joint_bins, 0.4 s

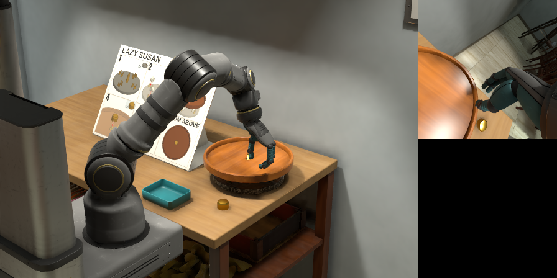R joints 48 38 59 98 124 -73 -60, 493 -68 115, 2 29 -96, 0 -96 -29, 26, tips 13 19 104, 20 57 105, 5 58 105. Torso joints 480. Base. Camera -805 -1039 917, 68 60 -42, 65 -76 -1

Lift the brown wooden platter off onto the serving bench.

115 165 119 67 138 114 113 52 128 134 126 128 125 127 128 125 127 128 128 128 128
